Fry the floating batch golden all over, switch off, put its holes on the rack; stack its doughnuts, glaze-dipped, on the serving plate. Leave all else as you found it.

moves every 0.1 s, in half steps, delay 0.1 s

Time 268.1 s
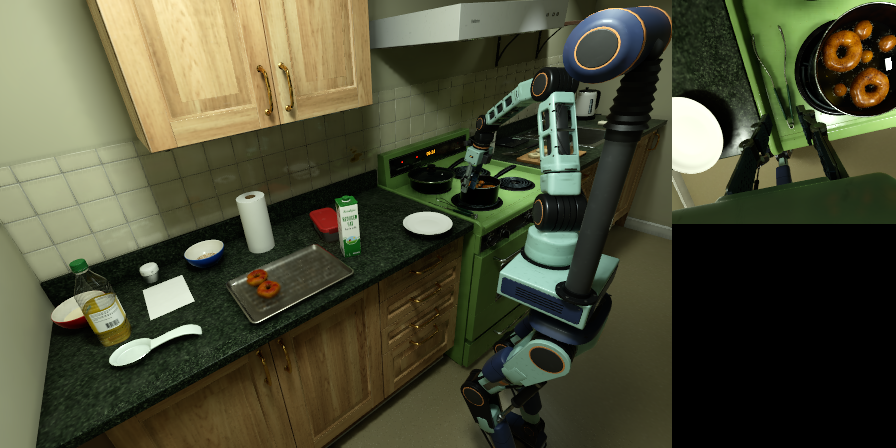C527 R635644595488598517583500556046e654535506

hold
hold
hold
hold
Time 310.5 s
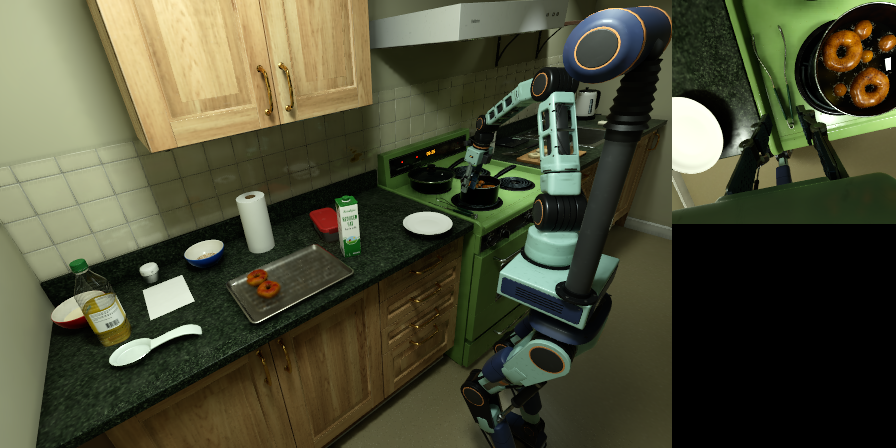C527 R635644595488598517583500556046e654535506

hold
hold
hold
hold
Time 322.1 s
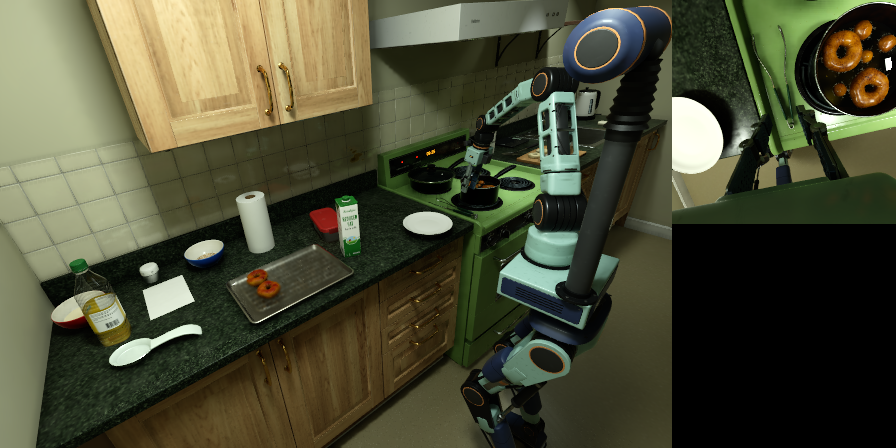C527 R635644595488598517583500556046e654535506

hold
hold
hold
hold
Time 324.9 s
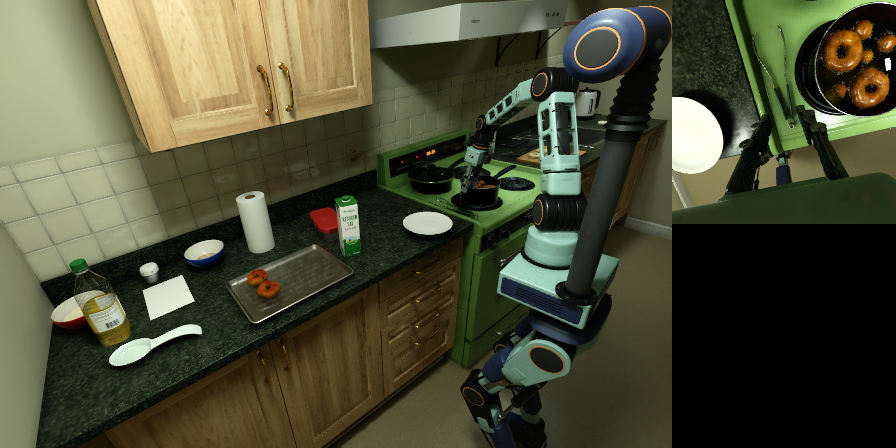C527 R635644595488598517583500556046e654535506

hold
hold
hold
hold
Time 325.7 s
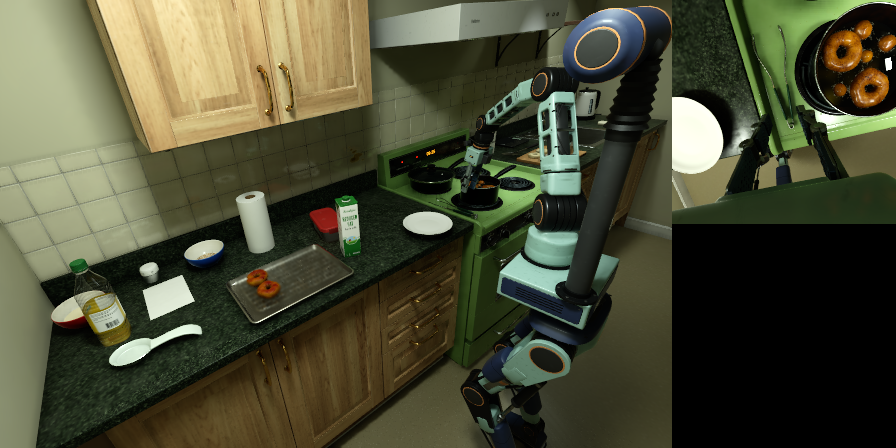C527 R635644595488598517583500556046e654535506

hold
hold
hold
hold
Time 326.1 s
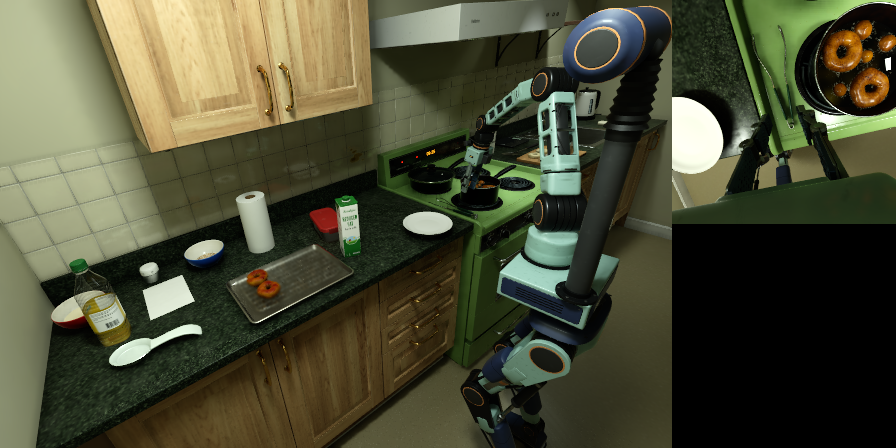C527 R635644595488598517583500556046e654535506

hold
hold
hold
hold
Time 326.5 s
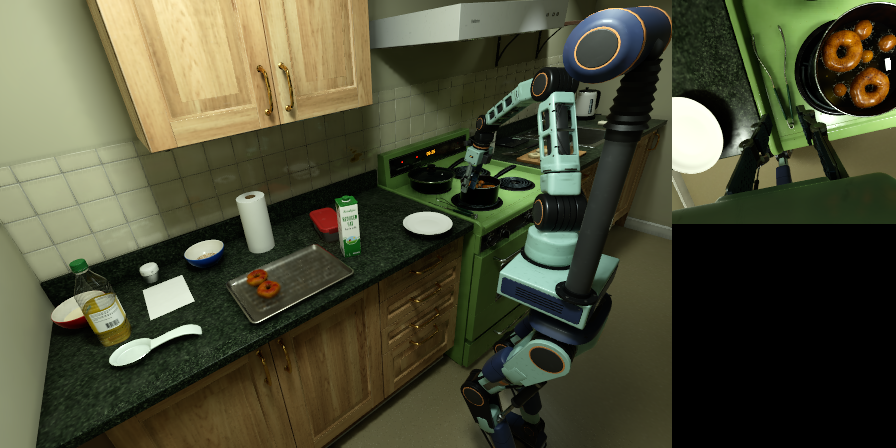C527 R635644595488598517583500556046e654535506

hold
hold
hold
hold
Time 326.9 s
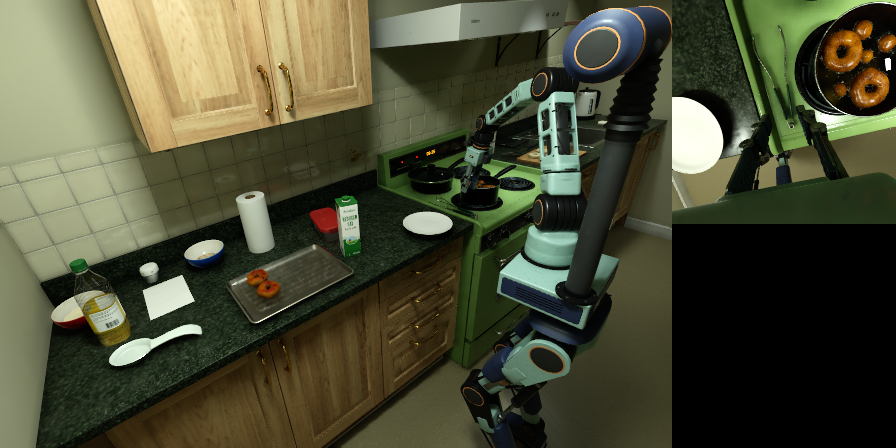C527 R635644595488598517583500556046e654535506

hold
hold
hold
hold
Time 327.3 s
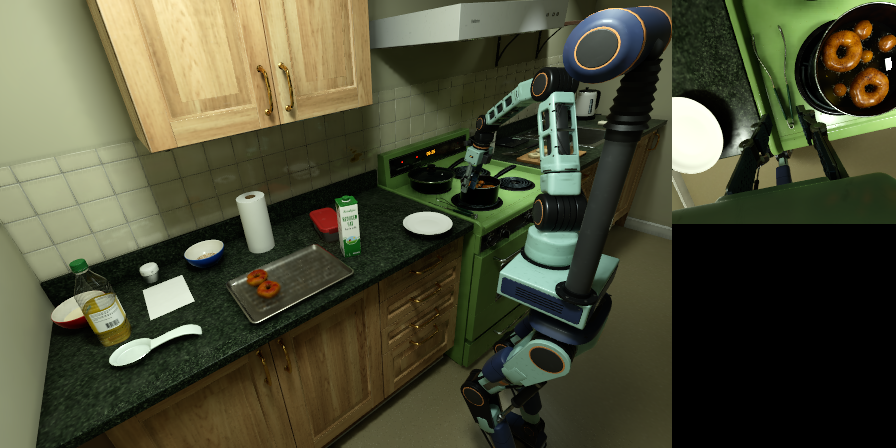C527 R635644595488598517583500556046e654535506

hold
hold
hold
hold
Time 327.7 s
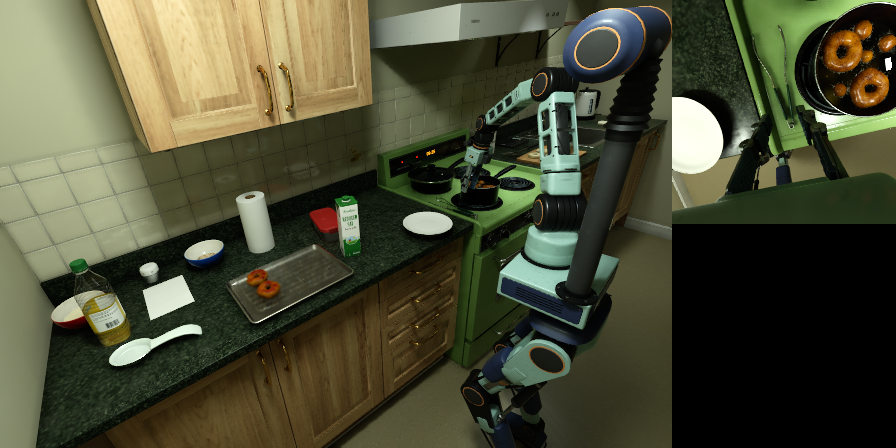C527 R635644595488598517583500556046e654535506

hold
hold
hold
hold
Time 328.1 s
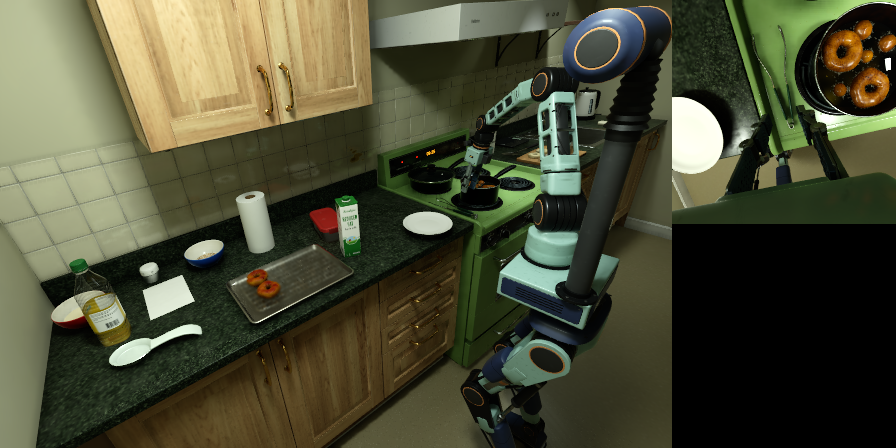C527 R635644595488598517583500556046e654535506

hold
hold
hold
hold
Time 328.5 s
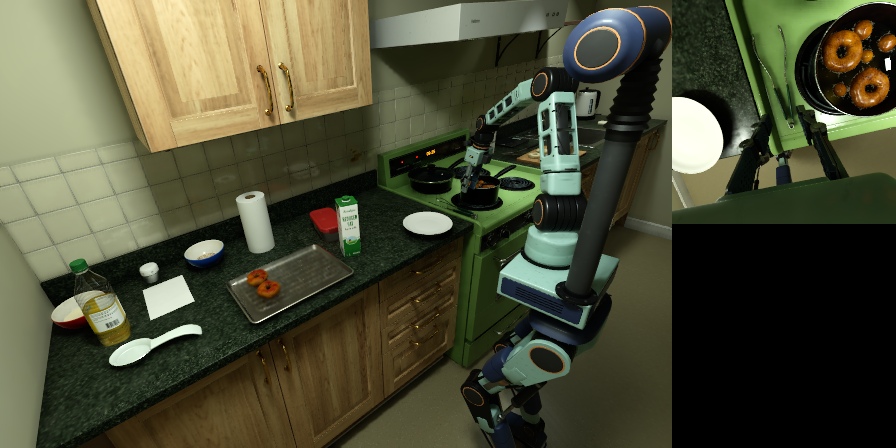C527 R635644595488598517583500556046e654535506

hold
hold
hold
hold
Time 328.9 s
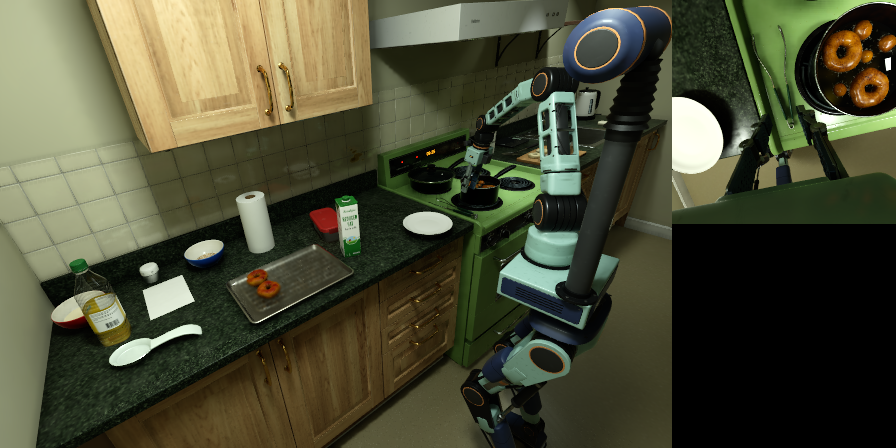C527 R635644595488598517583500556046e654535506

hold
hold
hold
hold
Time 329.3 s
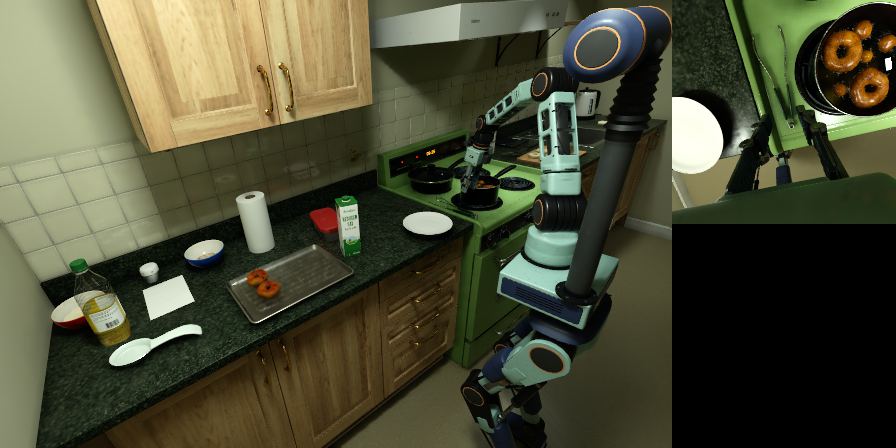C527 R635644595488598517583500556046e654535506

hold
hold
hold
hold
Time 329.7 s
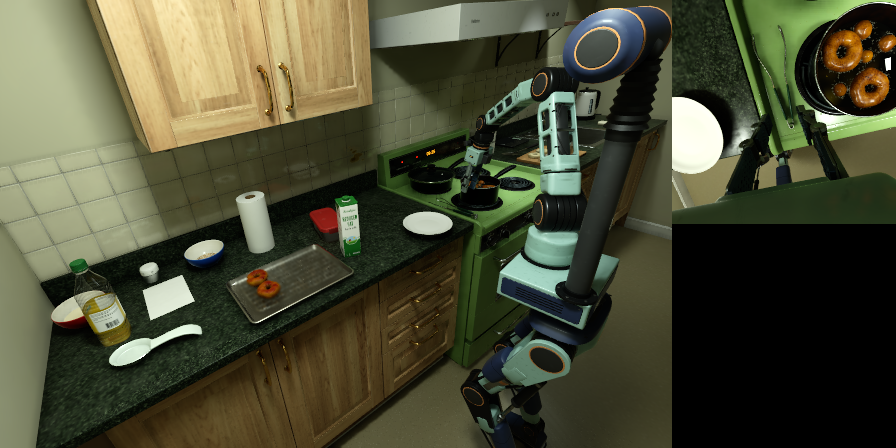C527 R635644595488598517583500556046e654535506

hold
hold
hold
hold
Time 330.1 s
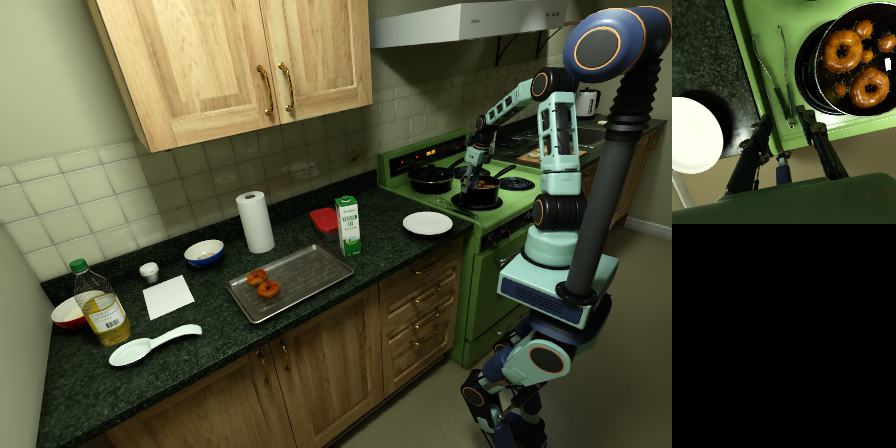C527 R635644595488598517583500556046e654535506

hold
hold
hold
hold
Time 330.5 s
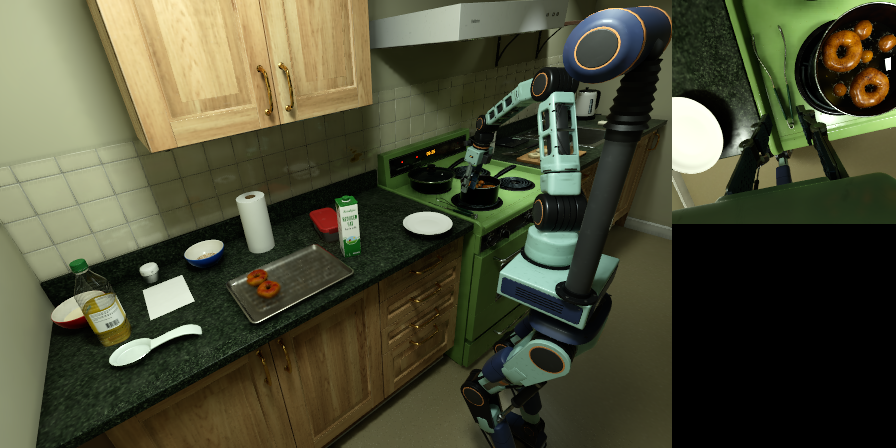C527 R635644595488598517583500556046e654535506

hold
hold
hold
hold
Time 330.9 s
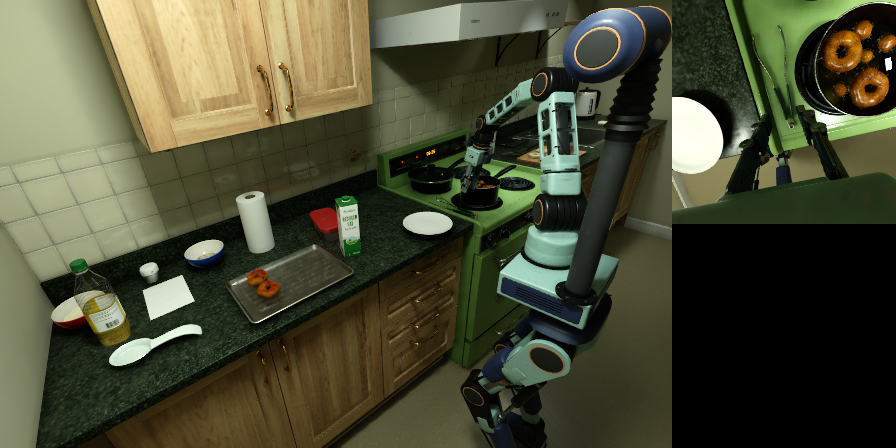C527 R635644595488598517583500556046e654535506

hold
hold
hold
hold
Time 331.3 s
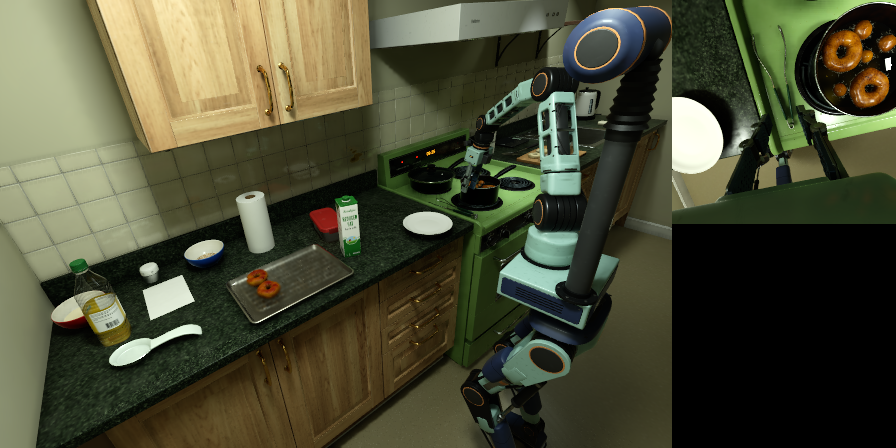C527 R635644595488598517583500556046e654535506

hold
hold
hold
hold
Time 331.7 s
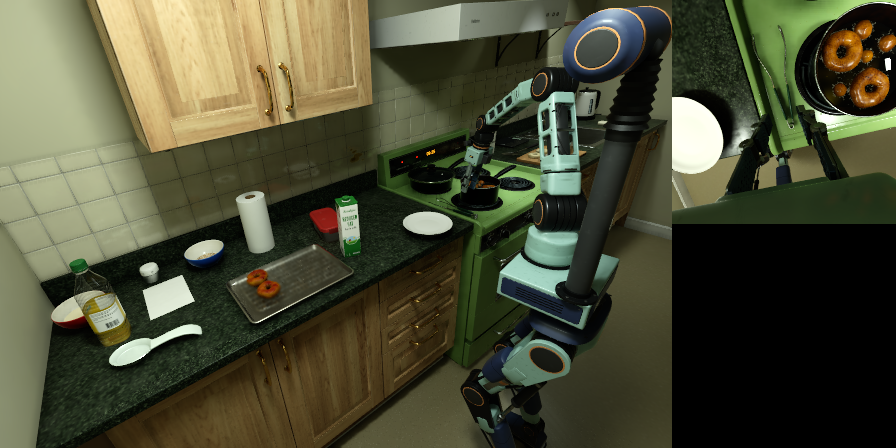C527 R635644595488598517583500556046e654535506

hold
hold
hold
hold
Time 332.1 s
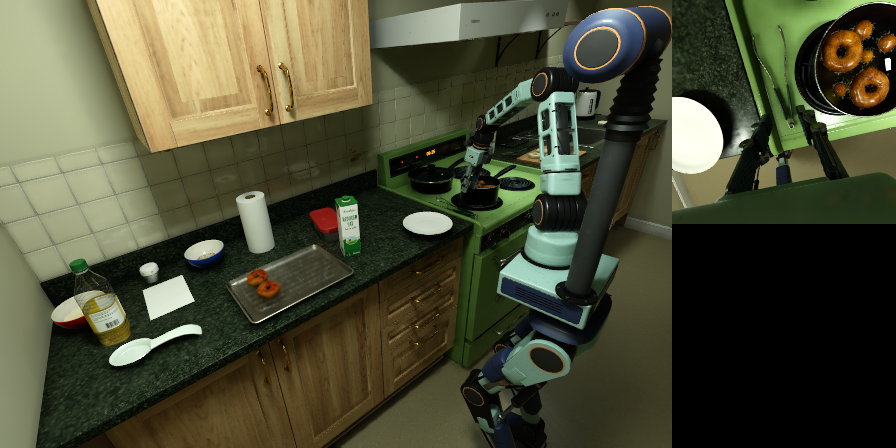C527 R635644595488598517583500556046e654535506

hold
hold
hold
hold
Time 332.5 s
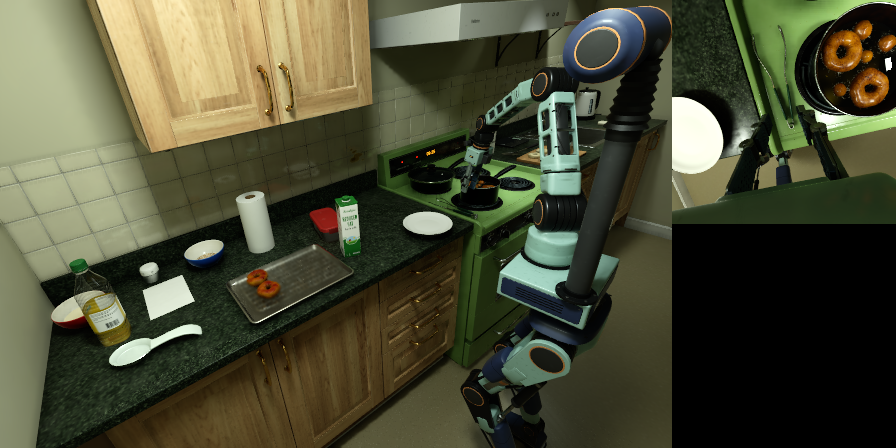C527 R635644595488598517583500556046e654535506

hold
hold
hold
hold
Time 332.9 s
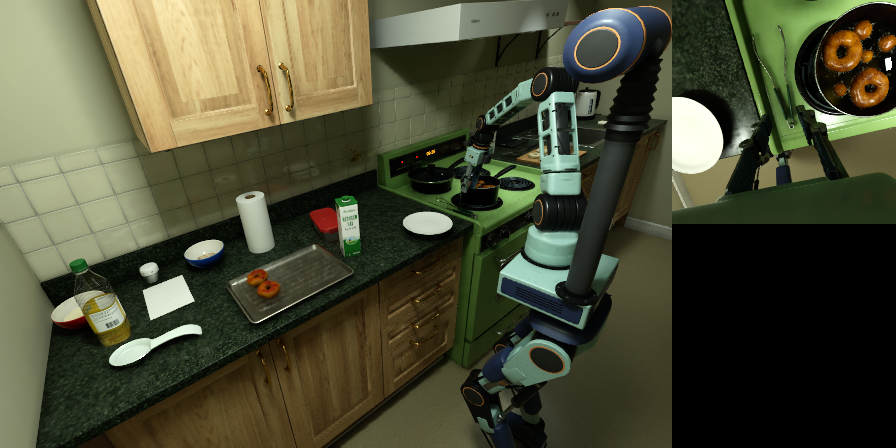C527 R635644595488598517583500556046e654535506

hold
hold
hold
hold
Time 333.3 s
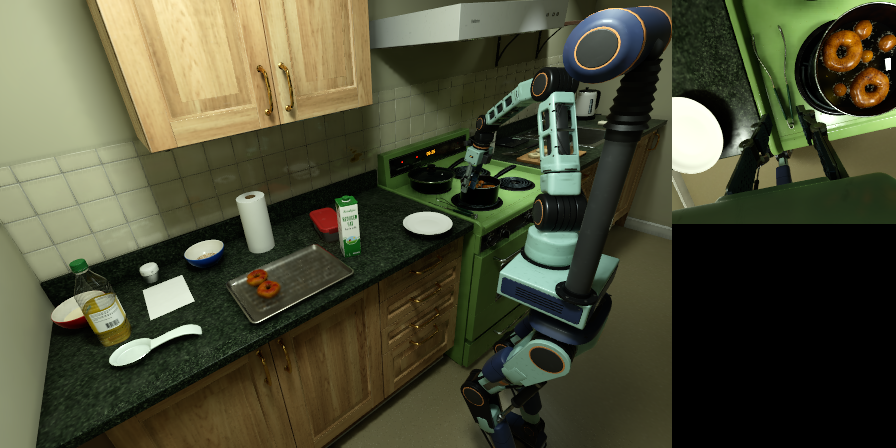C527 R635644595488598517583500556046e654535506

hold
hold
hold
hold
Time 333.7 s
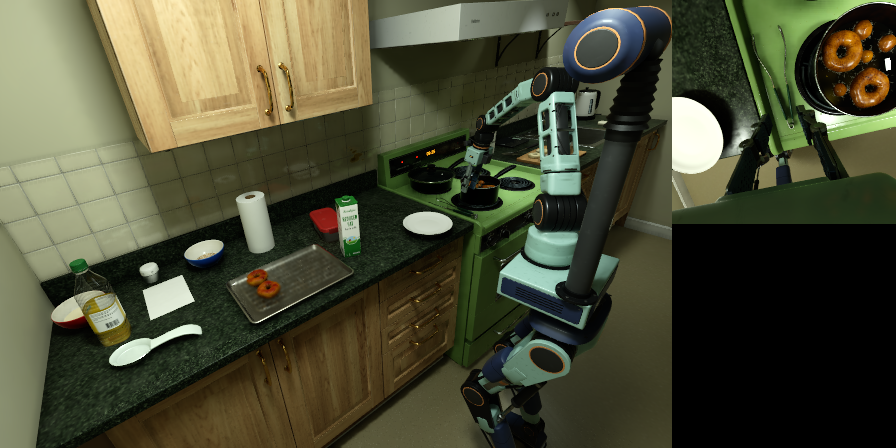C527 R635644595488598517583500556046e654535506

hold
hold
hold
hold
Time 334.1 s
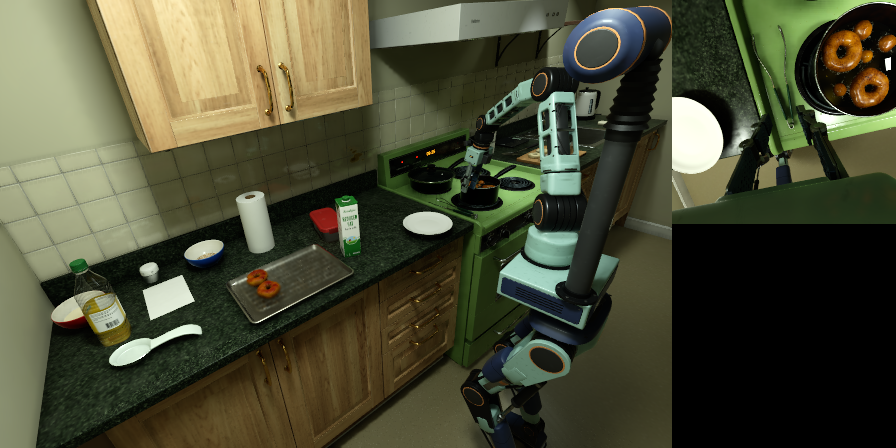C527 R635644595488598517583500556046e654535506

hold
hold
hold
hold
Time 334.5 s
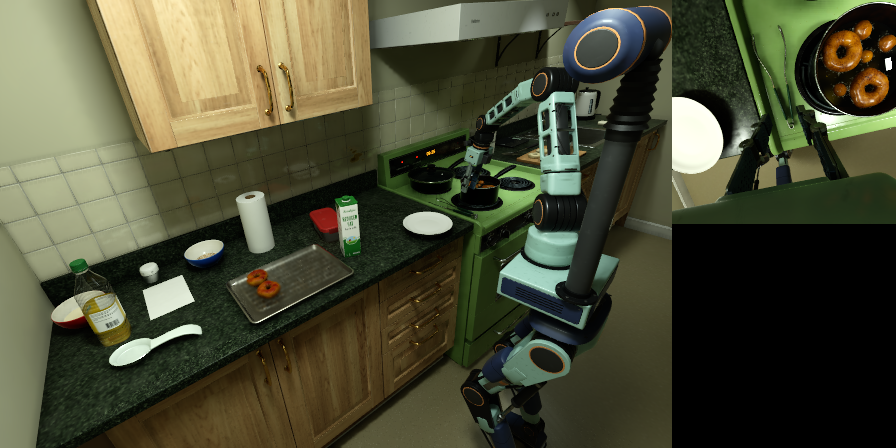C527 R635644595488598517583500556046e654535506

hold
hold
hold
hold
